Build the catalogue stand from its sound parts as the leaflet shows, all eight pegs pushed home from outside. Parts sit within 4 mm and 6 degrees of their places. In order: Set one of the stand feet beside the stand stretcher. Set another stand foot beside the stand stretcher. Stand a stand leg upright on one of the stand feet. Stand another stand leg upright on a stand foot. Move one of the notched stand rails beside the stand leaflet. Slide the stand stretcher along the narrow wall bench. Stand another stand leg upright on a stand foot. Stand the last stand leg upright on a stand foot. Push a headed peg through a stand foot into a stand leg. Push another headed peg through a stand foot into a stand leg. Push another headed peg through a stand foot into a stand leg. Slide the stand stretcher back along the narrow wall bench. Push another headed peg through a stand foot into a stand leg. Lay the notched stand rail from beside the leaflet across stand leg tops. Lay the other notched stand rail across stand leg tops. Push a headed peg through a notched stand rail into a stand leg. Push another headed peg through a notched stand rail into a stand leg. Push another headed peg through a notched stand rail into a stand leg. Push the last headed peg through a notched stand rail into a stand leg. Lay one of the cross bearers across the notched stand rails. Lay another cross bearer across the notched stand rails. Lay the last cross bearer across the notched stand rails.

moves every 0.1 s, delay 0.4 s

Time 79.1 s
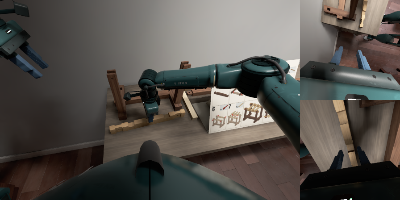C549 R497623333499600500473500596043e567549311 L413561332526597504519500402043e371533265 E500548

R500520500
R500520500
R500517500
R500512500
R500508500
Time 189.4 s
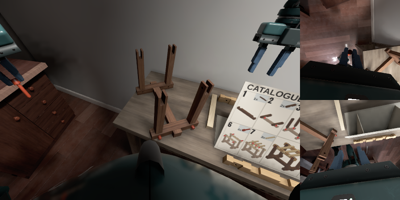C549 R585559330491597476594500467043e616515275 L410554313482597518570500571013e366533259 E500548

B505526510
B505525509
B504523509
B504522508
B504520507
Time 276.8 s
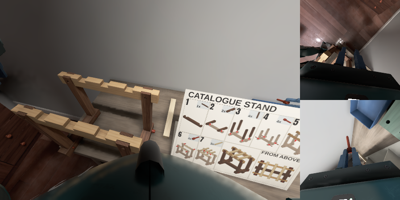C549 R636595333443548566510584447014e634541235 L387560322475597493475500597026e369528260 E500548

R474496509519479481500
R471496509519479481500
R477497507515484486500
R489498504507492494500
hold
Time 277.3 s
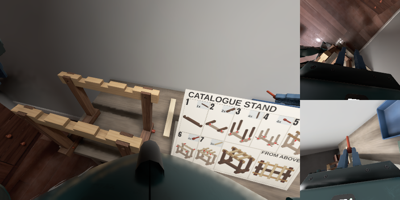C549 R625592336435547560554584492014e634541238 L387560322475597493475500597026e369528260 E500548

hold
hold
R485498505507491492500
R469496510515482485500
R460495513518478483500
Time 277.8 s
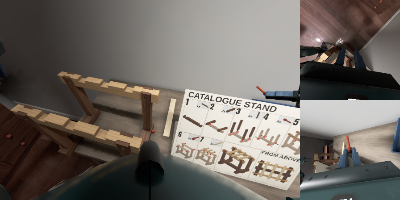C549 R617591339432548555566573517014e634541240 L387560322475597493475500597026e369528260 E500548

R458494513518476484500
R457493513518475485500
R454492513517475486500e496496525
R454491512516475487500e494494528
R454490511516474487500e492494530
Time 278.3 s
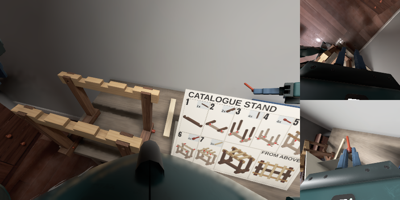C549 R604590343429551548570552549014e633541244 L387560322475597493475500597026e369528260 E500548

R455489509515473488500e489495531
R455487507514473489500e487494533
R455487505512472491500e485493533
R455487503511471492500e481492537
R454488501511470494500e478492537
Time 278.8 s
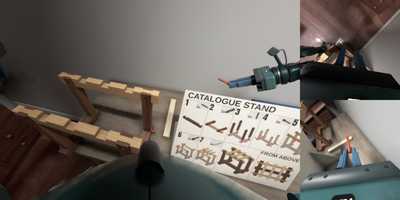C549 R579586349424558529544513589014e630539258 L387561322475597493475500597026e369528260 E500548

R453489498511469495500
R453490496511468497500
R452491494511468500500
R450494492510468503500
R450496492510468505500e463501533
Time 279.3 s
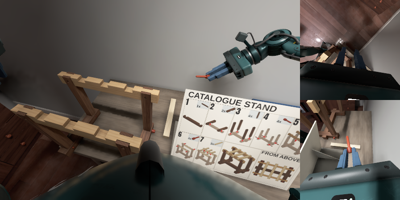C549 R554578351425566501490488599014e621534277 L387560322475597493475500597026e369527260 E500548

R448497490510467507500
R448498489510468510500
R450500489509470512500
R453501489507473513500
R461501489506478511500
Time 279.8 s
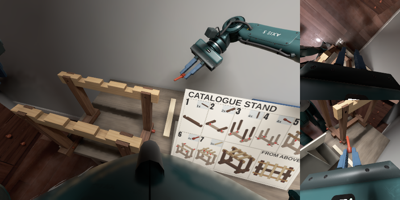C549 R528574347431566469437468571014e604534296 L387560322475597493475500597026e369528260 E500548

R471501489504485508500
R484500493502492505500
R494500496501497502500
hold
R500501499500500500500
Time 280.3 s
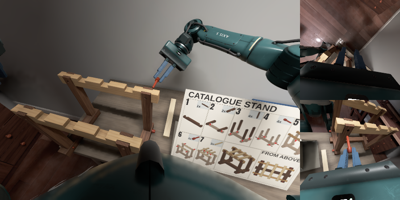C549 R505574341439559447421447531014e581540308 L387560322475597493475500597026e369528260 E500548

hold
hold
hold
R499499496500499500509e501497500
R498499493e503495500
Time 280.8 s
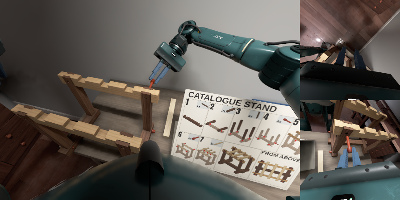C549 R501575339441557443422442524014e578541309 L387560322475597493475500597026e369528260 E500548

R498499494499499500500
hold
R499499499
R499500498
R498500494501500500500
R498499491502500500500
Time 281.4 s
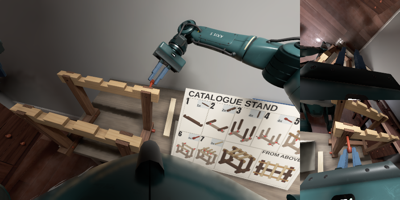C549 R500573337441557442421443523015e579539309 L387559322475597493475500597026e369527260 E500548

R499498494502500500500
R499499498
hold
hold
R499500495
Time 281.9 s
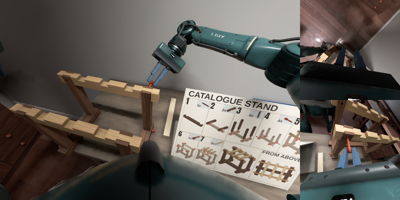C549 R499573334442558443421442522015e580539308 L387559322475597493475500597026e369527260 E500548

R497500489
R496500487
R497500488
R497500488
R497500488
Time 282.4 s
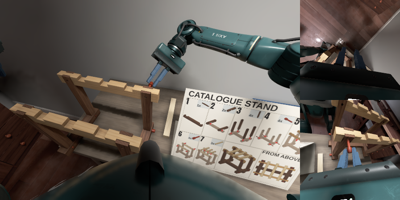C549 R499573332442558443421442522015e581539308 L387559322475597493475500597026e369527260 E500548

R497500490
R498500494
R499501499499500500500
R501501503498500500500
R501500503
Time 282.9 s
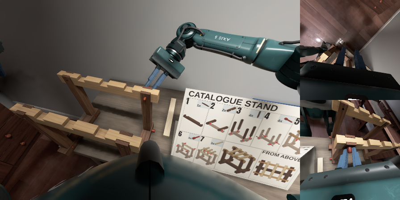C549 R497573326442558444421442522015e585539307 L387559322475597493475500597026e369527260 E500548

R500500502
hold
R500500500
R500500500500500500513
hold
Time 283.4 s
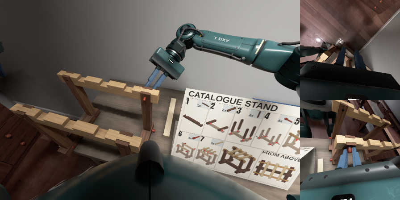C549 R497573326442557442421442523015e585539307 L387559322475597493475500597026e369527260 E500548

hold
hold
hold
R501499501
R502498504
R505496508
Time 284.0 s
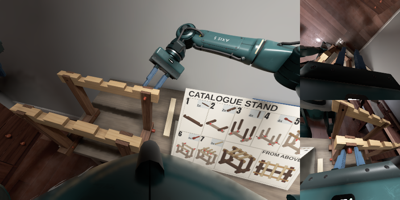C549 R497573326442557442421442523028e585539307 L387559322475597493475500597026e369527260 E500548

R508494512
R512488515
R513481516
R512473514e496483501
R509467510e496481501 Le500497500
R504466505
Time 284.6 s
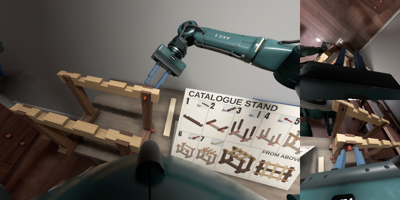C549 R499571329442557442421443523028e584539307 L387559322475597493475500597026e369527260 E500548

R500470501
R498479499
R498487499
R499493499
hold
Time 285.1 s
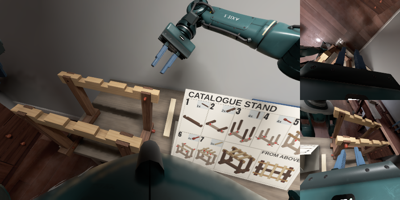C549 R504559335442557442421442523028e582532307 L387560322475597493475500597026e369527260 E500548

hold
hold
B500499500
B499497498
B499494496
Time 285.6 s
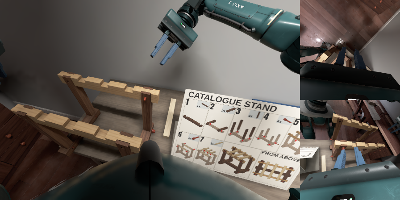C549 R504551335442557442421443522028e581529307 L387560322475597493475500597026e369527260 E500548

B498491494
B498488492
B497485489
R500500500 B496482487
B496479486
B495477484
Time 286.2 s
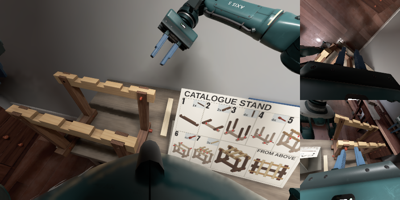C549 R504551335442557442421443523028e581529308 L387560322475597493475500597026e369527260 E500548

B495474482
B494472481
B494470480
B493468478
B493467476
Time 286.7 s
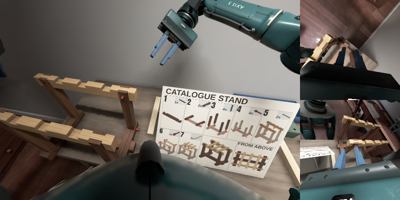C549 R504551335442557442421443523028e582529307 L387560322475597493475501597026e369527260 E500548

B493465475
B492463475
B492463475
B492462474
B492462473
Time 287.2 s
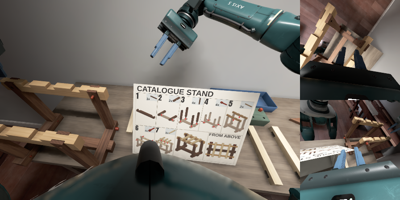C549 R504551335442557442421443523028e579529309 L387560322475597493475501597026e367527259 E500548

B491461473
B491461473
B492462473
B492462473
B492462474
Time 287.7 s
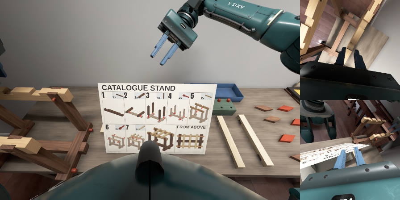C549 R504551335442557442421443523028e578529309 L387560322475597493475501597026e367527259 E500548

B492463475
B493465475
B493466476
B493467478
B493469479
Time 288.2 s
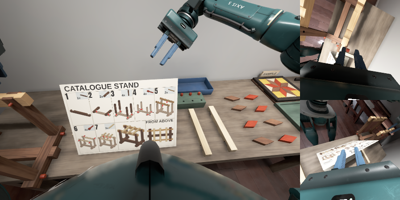C549 R504551335442557442421443523028e578529309 L387560322475597493475501597026e367527259 E500548

B494472480
B495474481
B495476483
B496478485
B496481487
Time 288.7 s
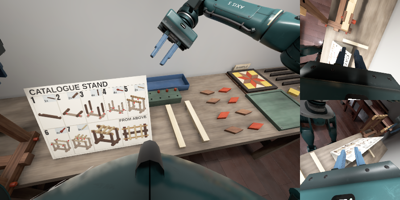C549 R504551335442557442421442523028e579529309 L387560322475597493475500597026e367527260 E500548

B497484489
B497487491
B498490493
B499493495
B499496497
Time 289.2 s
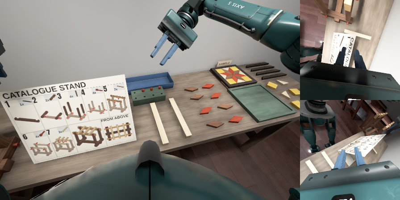C549 R504551335442557442421442523028e580529308 L387560322475597493475500597026e368527260 E500548

hold
hold
hold
hold
hold
